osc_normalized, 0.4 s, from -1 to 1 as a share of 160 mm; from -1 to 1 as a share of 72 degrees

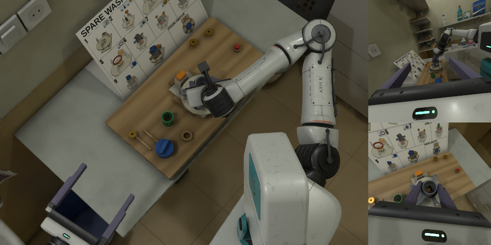R 440 -315 154, 46 -40 -80, -66 -75 0, 52. L 432 107 328, 7 -100 -7, -99 -6 -9, 128. Camera 90 216 1493, 22 -28 -93, -81 -58 -2

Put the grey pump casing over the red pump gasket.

[0.010, 0.002, -0.061, 0.000, 0.000, 0.000, 0.34, 0.000, 0.000, 0.000, 0.000, 0.000, 0.000, -1.00]
